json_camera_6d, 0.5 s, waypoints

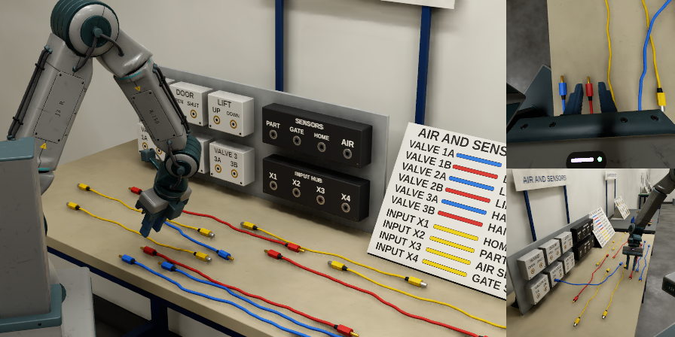R -222 130 1833, -36 69 62, 65 -29 70, 25. Base. Camera 847, -1 -93 -36
{"arm": {"position": [-0.222, 0.130, 1.833], "rotation": [-0.663, -0.662, 0.348, 0.655, -0.288, 0.699], "gripper": 0.025}, "base": [0.000, 0.000, 0.000]}

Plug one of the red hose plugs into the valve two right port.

{"arm": {"position": [-0.221, 0.177, 1.846], "rotation": [-0.679, -0.654, 0.335, 0.636, -0.295, 0.714], "gripper": 0.025}, "base": [0.000, 0.000, 0.000]}
